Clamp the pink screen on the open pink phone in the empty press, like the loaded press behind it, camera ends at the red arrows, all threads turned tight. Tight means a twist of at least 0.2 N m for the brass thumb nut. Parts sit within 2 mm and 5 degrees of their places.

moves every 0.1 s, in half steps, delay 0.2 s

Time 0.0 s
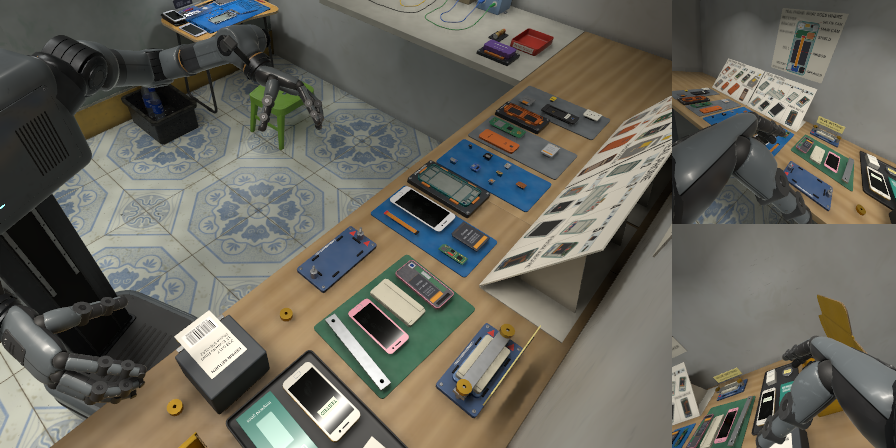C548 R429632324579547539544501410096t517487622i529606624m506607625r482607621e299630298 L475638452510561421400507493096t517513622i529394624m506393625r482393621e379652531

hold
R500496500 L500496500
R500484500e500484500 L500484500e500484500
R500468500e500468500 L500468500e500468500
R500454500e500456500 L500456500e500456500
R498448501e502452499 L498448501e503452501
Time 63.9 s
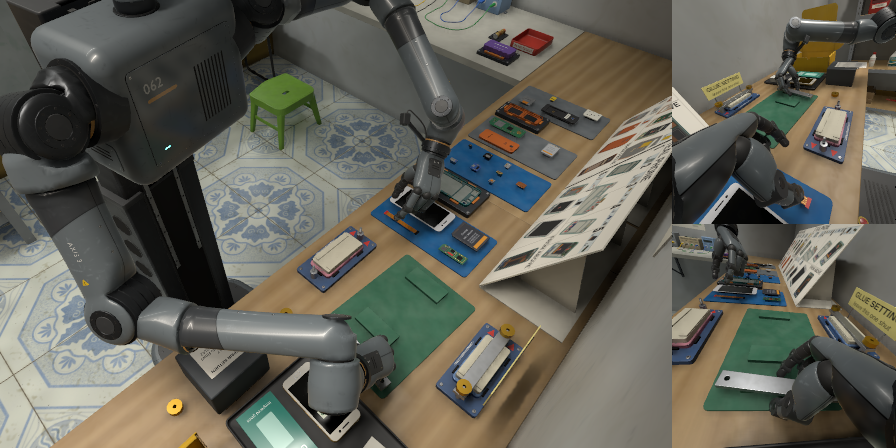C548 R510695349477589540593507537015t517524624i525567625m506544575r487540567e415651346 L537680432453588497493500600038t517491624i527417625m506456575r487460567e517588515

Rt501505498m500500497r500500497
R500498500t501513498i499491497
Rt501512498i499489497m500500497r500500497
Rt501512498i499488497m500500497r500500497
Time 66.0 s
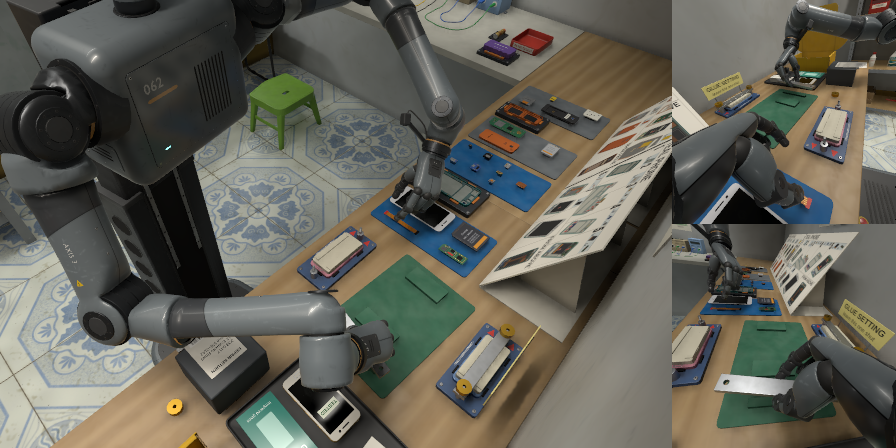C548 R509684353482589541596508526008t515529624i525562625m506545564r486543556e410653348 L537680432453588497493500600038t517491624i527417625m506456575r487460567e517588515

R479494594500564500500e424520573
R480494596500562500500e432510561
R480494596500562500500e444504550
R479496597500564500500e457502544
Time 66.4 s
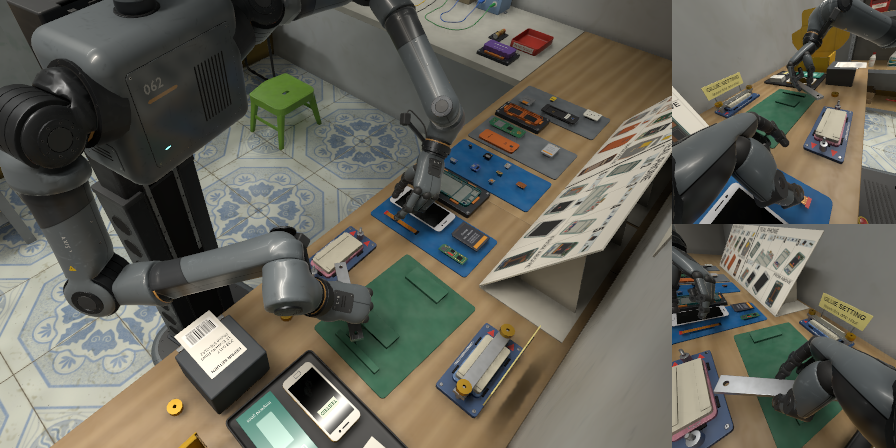C548 R506682372501589545598508481008t515529624i525562625m506545564r486543556e395661365 L537680432453588497493500600038t517491624i527417625m506456575r487460567e517588515

R480496598500564500500e477502540
R482494597500562500500e498502536
R484500586500556500500e512502528
R487508569500546500500e522502519
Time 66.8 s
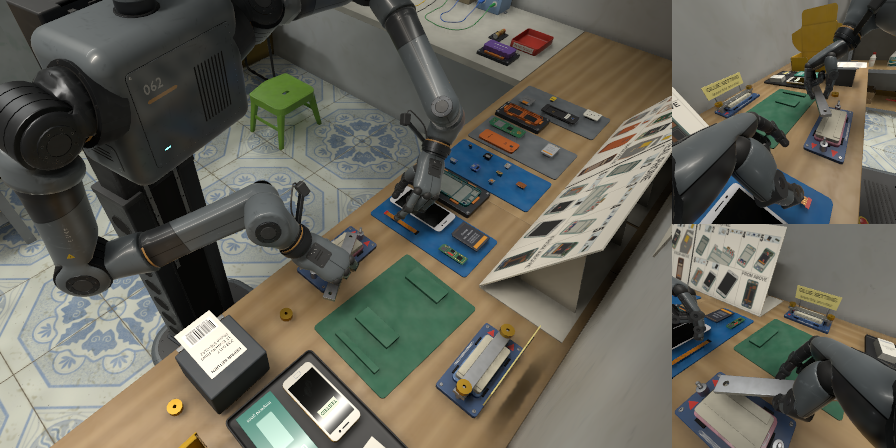C548 R501680395524589539575508434008t515529624i525562625m506545564r486543556e386661377 L537680432453588497493500600038t517491624i527417625m506456575r487460567e517588515

R493518539500528500500e521502495
R497524514e510502486
R498518501501502502500t507525492e502500492
R499506498
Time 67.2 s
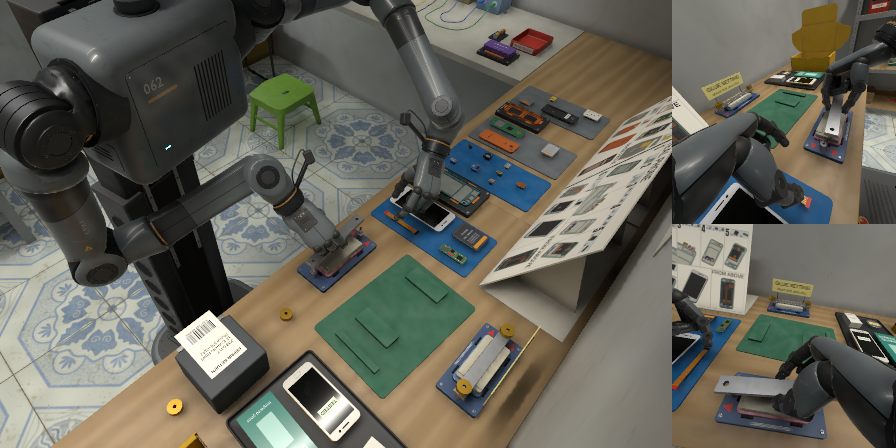C548 R499682407534589530554508416008t515529624i525562625m506545564r486543556e389662379 L537680432453588496493500600038t517491624i527417625m506456575r487460567e517588515

hold
R500500500
R502500499
R505502497502506503500
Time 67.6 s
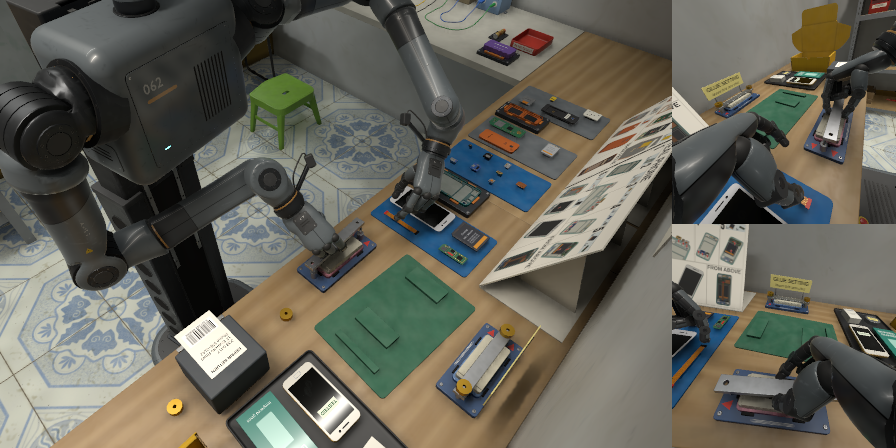C548 R499684407534589530554508416008t515529624i525562625m506545564r486543556e389662378 L537680432453588497493500600038t517491624i527417625m506456575r487460567e517588515

R508502494505510507500
R506504498503508505500
R503506501501504504500
R500508500
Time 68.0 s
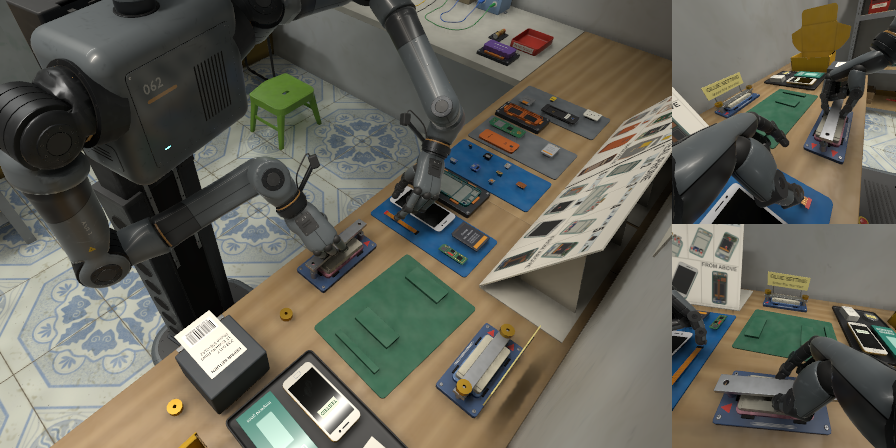C548 R500685407533589531550511414008t515529624i525562625m506545564r486543556e391662380 L537680432453588497493500600038t517491624i527417625m506456575r487460567e517588515

R499508498500502500500t508524491
hold
hold
hold
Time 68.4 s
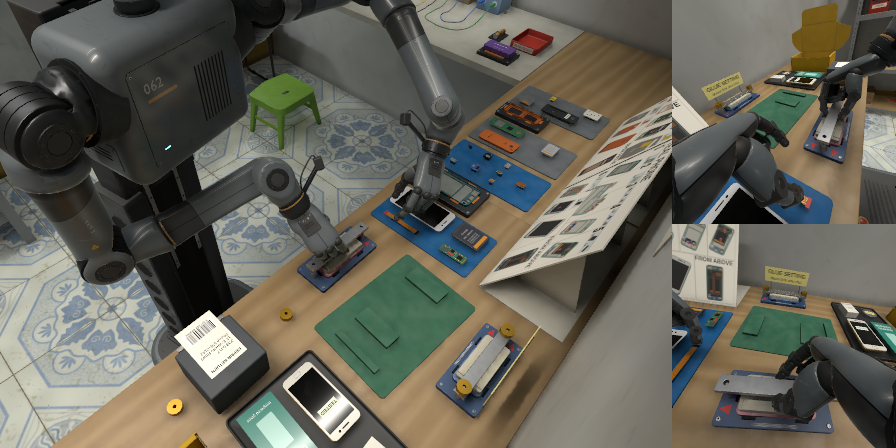C548 R501686407532590530548512413008t515529624i525562625m506545564r486543556e392662381 L537680432453588497493500600038t517491624i527417625m506456575r487460567e517588515

R500502500
R500504500
R500506500
R500506500
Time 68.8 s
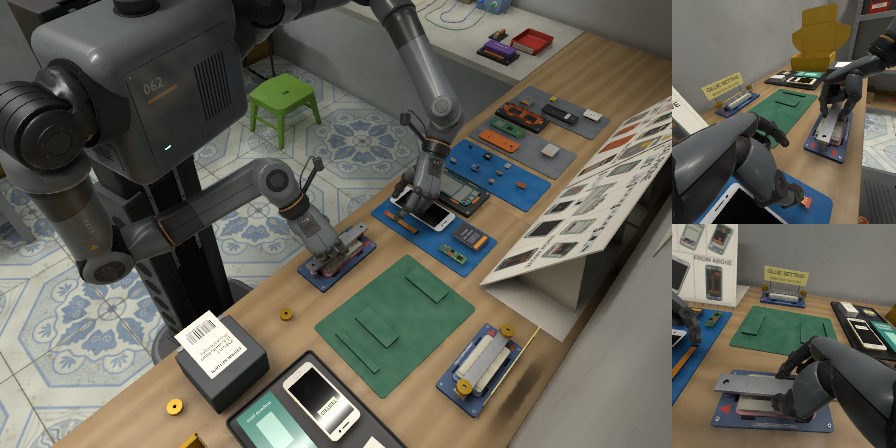C548 R501687407532590530548512413008t516529623i525562625m506545564r486543556e391662381 L537680432453588497493500600038t517491624i527417625m506456575r487460567e517588515

R500506500
R499506498
hold
hold
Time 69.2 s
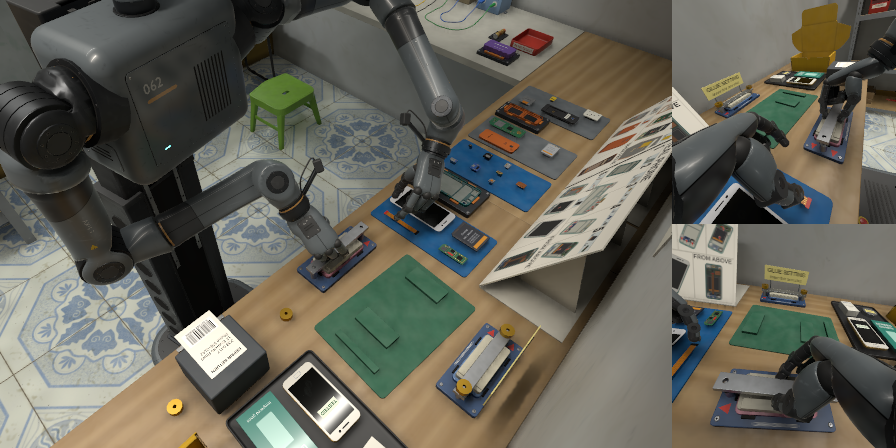C548 R501688407532590530548512413008t516529623i525562625m506545564r486543556e391662381 L537680432453588497493500600038t517491624i527417625m506456575r487460567e517588515

R500504500
R500502500
R500500500
R499498498
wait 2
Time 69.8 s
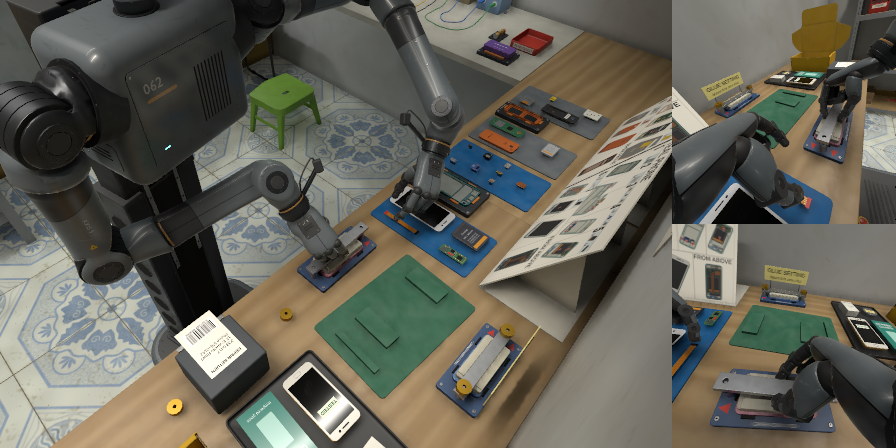C548 R501688407532590530548512413008t516529623i525562625m506545564r486543556e391662381 L537680432453588497493500600038t517491624i527417625m506456575r487460567e517588515

hold
R498500501498500501500
hold
hold
R501500502498500501500
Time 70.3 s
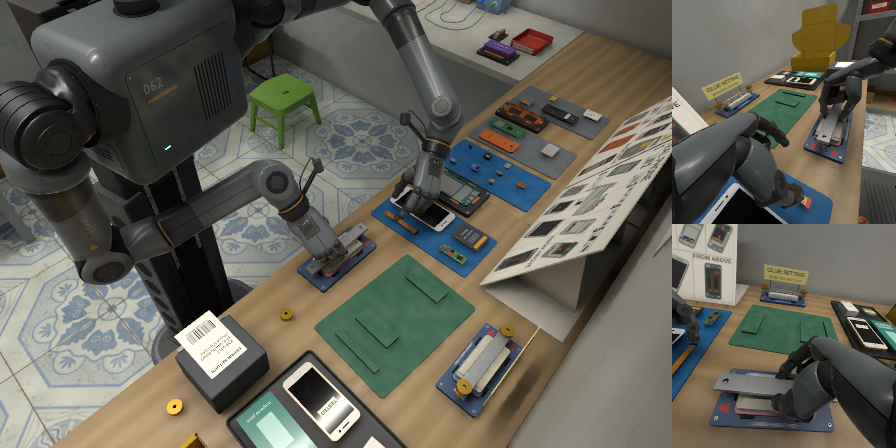C548 R500687407532590530548512413008t516529623i525562625m506545564r486543556e391662381 L537680432453588497493500600038t517491624i527417625m506456575r487460567e517588515

R501502502
R500502500499500503500
R500502500499500503500
hold
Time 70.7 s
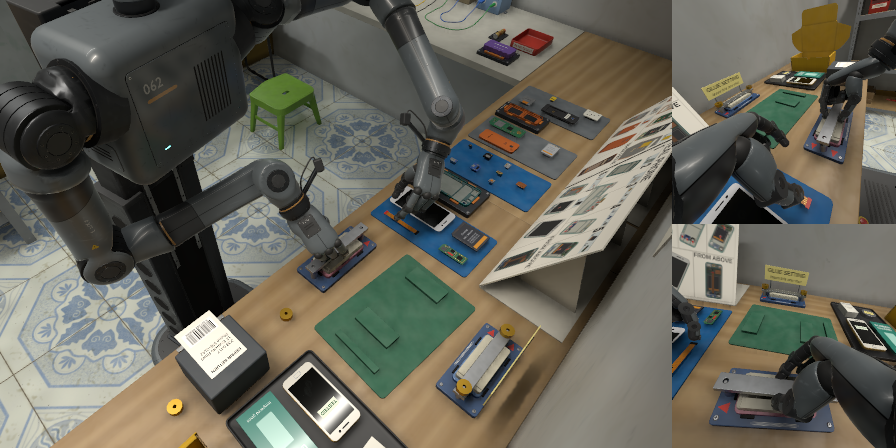C548 R501688407531590529548511413008t516529623i525562625m506545564r486543556e392662381 L537680432453588497493500600038t517491624i527417625m506456575r487460567e517588515

R500504500497500502500
hold
R500506500498500504500
hold
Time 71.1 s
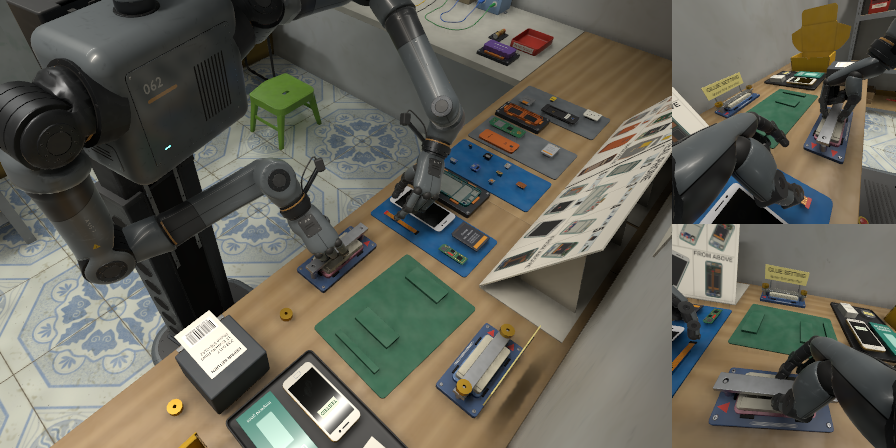C548 R501687407530591528548511413008t516529623i525562625m506545564r486543556e392662382 L537680432453588497493500600038t517491624i527417625m506456575r487460567e517588515

hold
R500504500
R500502500
R500500500
hold
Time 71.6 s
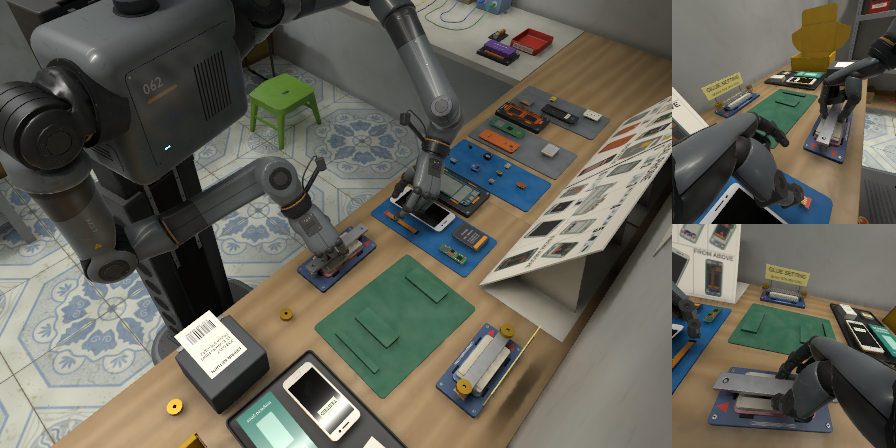C548 R501687407529592527548510413008t516529623i525562625m506545564r486543556e393662382 L537680432453588497493500600038t517491624i527417625m506456575r487460567e517588515

hold
Rt504512497i499487496
Rt499500500i500499500
Rt500499500i500501500
R500502500t500499500i500502500
Rt501499500i500502500
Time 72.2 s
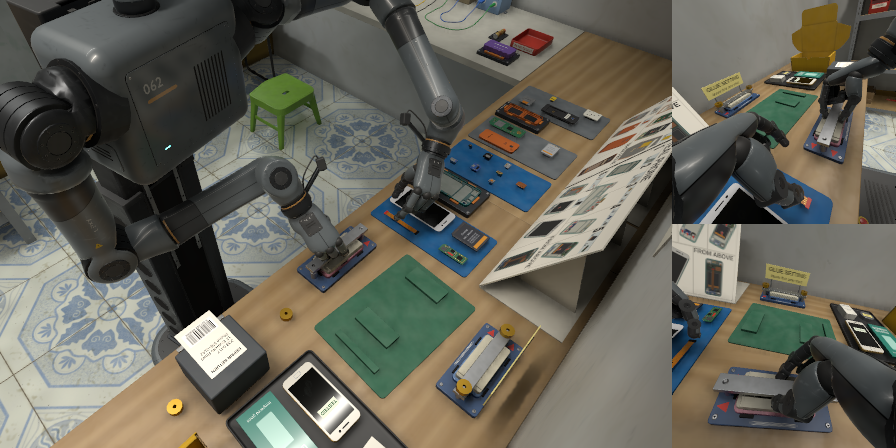C548 R501687407529592527548510413010t515527624i525563625m506545564r486543556e393662382 L537680432453588497493500600038t517491624i527417625m506456575r487460567e517588515

Rt501498500i500503500
Rt501497500i500505500
Ri501506500
Rt500499499
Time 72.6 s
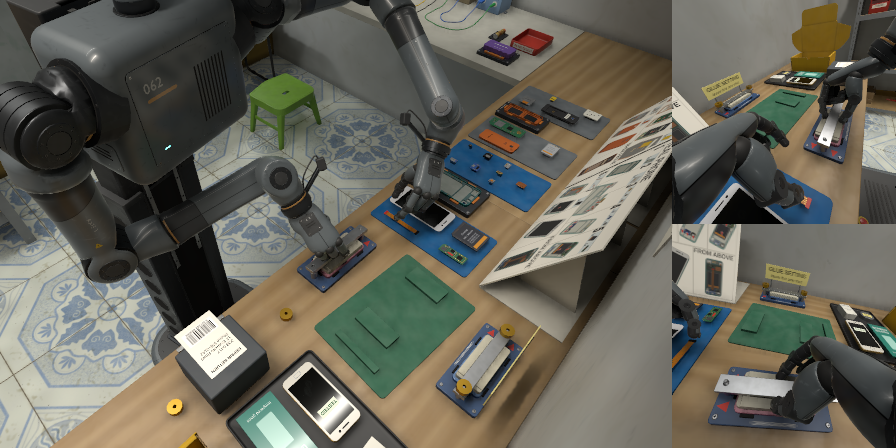C548 R501687407529592527548510413013t516525624i525564625m506545564r486543556e393662382 L537680432453588497493500600038t517491624i527417625m506456575r487460567e517588515

Ri500505500
Rt500501500
Ri500503501
hold
hold
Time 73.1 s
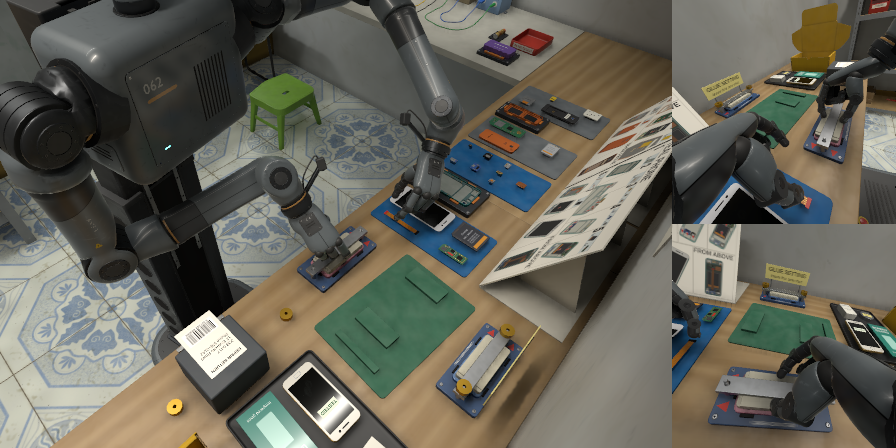C548 R501687407529592527548510413016t516524623i525569625m506545564r486543556e393662382 L537680432453588497493500600038t517491624i527417625m506456575r487460567e517588515

hold
Ri500502501
R500496500
R500484500
R502474499m500500501r500500501
R502470499i500498499m500499505r500499505
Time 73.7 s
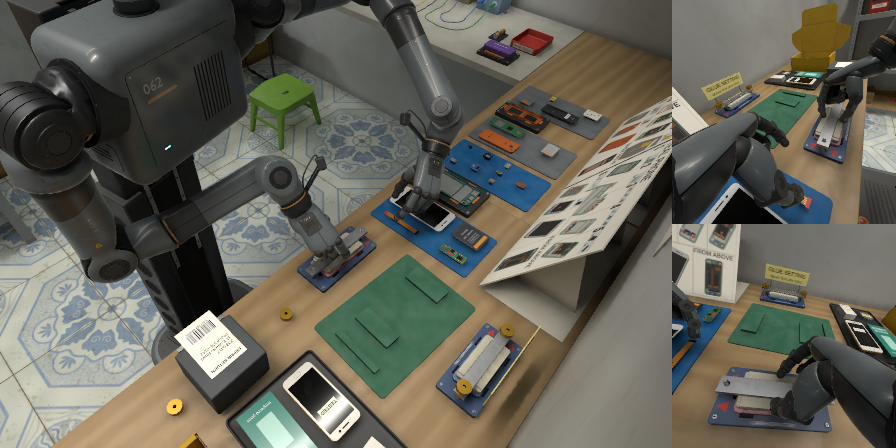C548 R500686407529592527548511413017t516524623i526570626m506545564r486543556e393662382 L537680432453588497493500600038t517491624i527417625m506456575r487460567e517588515

R500478500m500500506
Rt501500500m500500506r500499505
Rm500500506r500499505
R500498500m500499505r500499505
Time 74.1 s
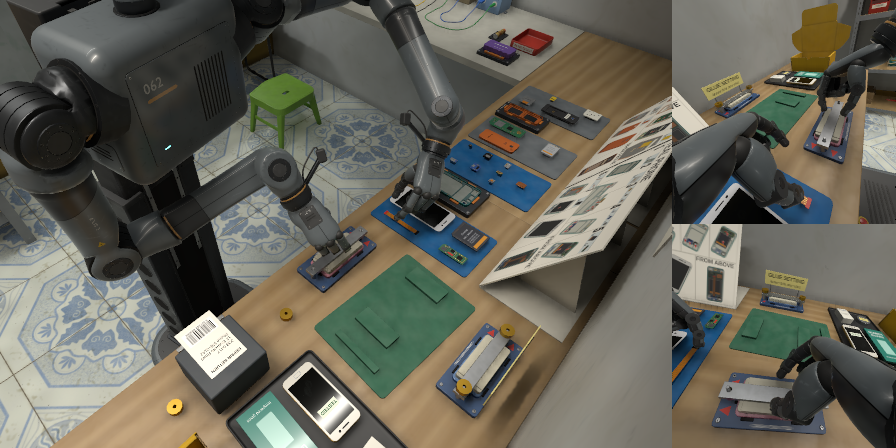C548 R501682407529592527548511413015t516524623i525568625m506544569r487542561e394662383 L537680432453588497493500600038t517491624i527417625m506456575r487460567e517588515

Rt500501500e503502493
hold
hold
R500496500 L500496500
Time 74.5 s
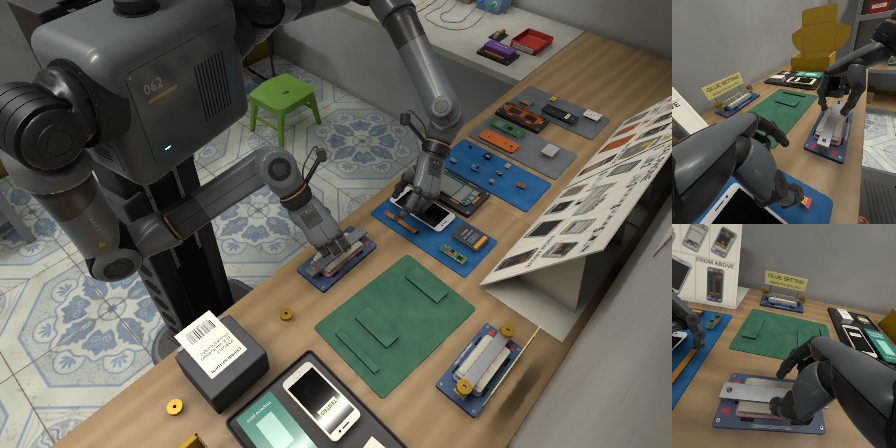C548 R501682407529592527548511413014t517525623i525568625m506544574r487541566e395662383 L537680432453588497493500600038t517491624i527417625m506456575r487460567e517588515

R500486500e500486500 L500484500e498490501
R500472500e499468498 L500470500e498474501
R498458501e500456500 L499456498e498460501
R497448499e501456502 L499448498e498452501
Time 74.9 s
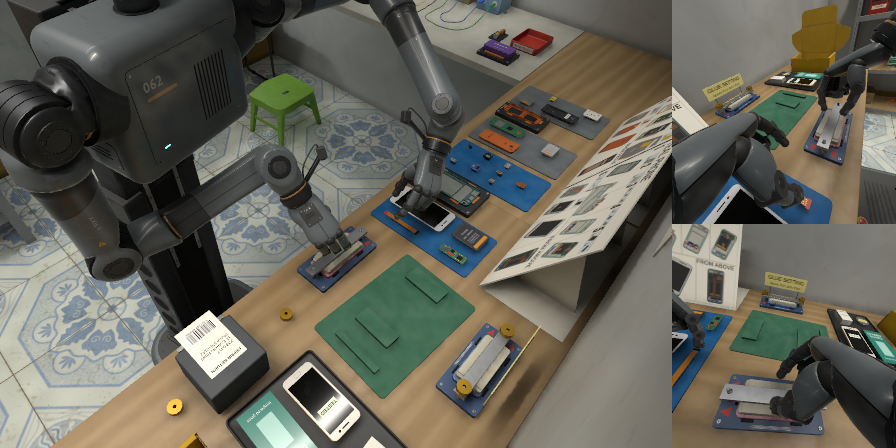C548 R501679407529592527548511413014t517525623i525568625m506544575r487541566e395661383 L537678432453588497493500600038t517491624i527417625m506456575r487460567e517587516

R499448498e502458503 L500448500e498452501
R500456500e501458502 L500456500e500456500
R500458500e500458500 L500458500e500460500
R500458500e500458500 L500458500e500458500
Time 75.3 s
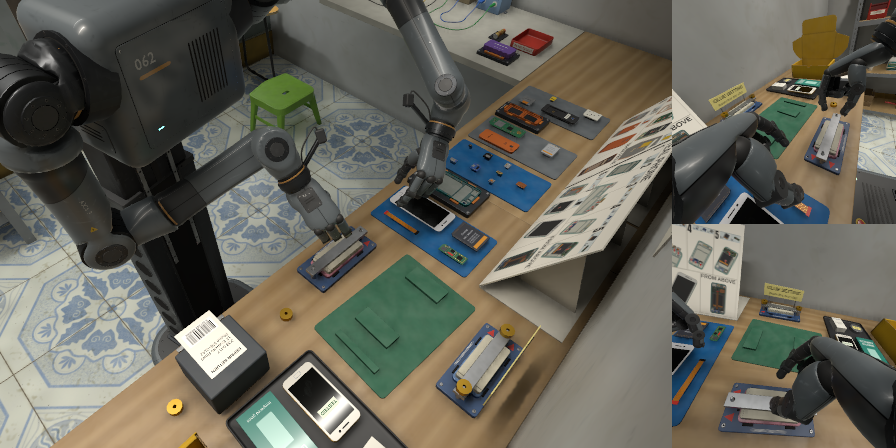C548 R500669407529592527548511413014t517525623i525568625m506544575r487541566e395652383 L537667432453588497493500600038t517491624i527417625m506456575r487460567e516577516

R500458500e500458500 L500458500e500458500
R500460500e500458500 L499460498e500460500
R500460500e499458498 L499460498e502460499
R500468500e498458497 L500468500e502464496
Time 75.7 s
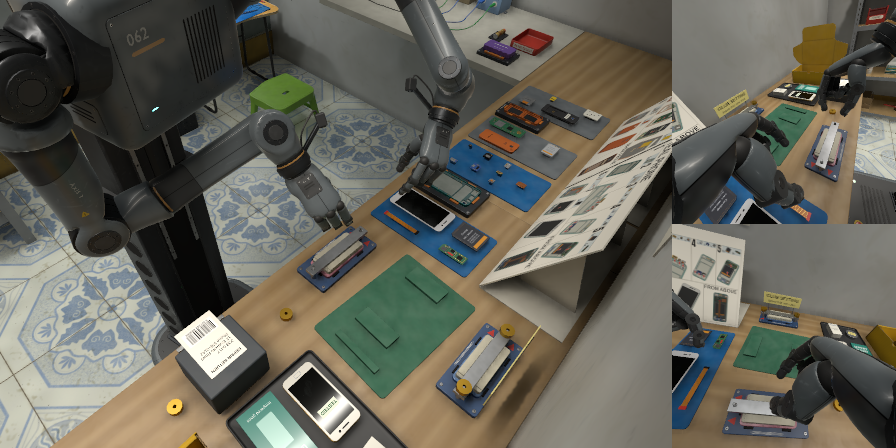C548 R501660407529592527548511413014t517525623i525568625m506544575r487541566e395643383 L537658432453588497493500600038t517491624i527417625m506456575r487460567e516568516

R500480500e496468498 L500480500e502474496
hold
hold
hold
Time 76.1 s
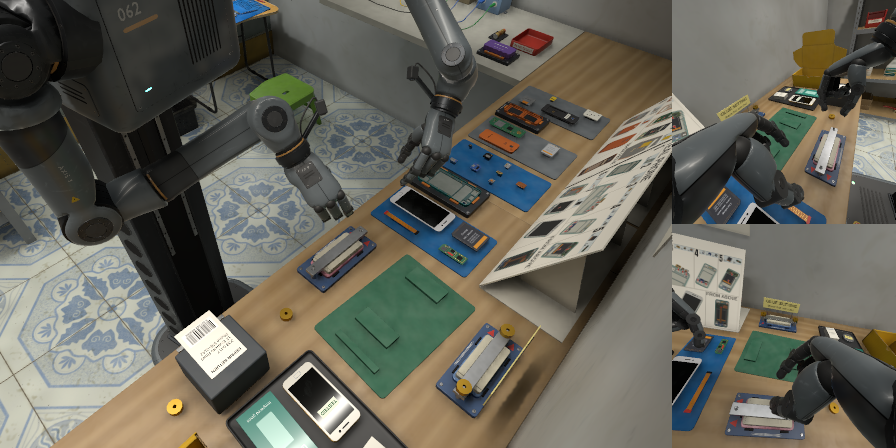C548 R500654407529592527548511413014t517525623i525568625m506544575r487541566e395634383 L537653432453588497493500600038t517491624i527417625m506456575r487460567e517561515

hold
L500498500
Rt500499500i500502500m500500501
Rt500491502i501511502m500501512
R500500500t500478502i502521502m500515534
Rt500468499i503530499m500538545
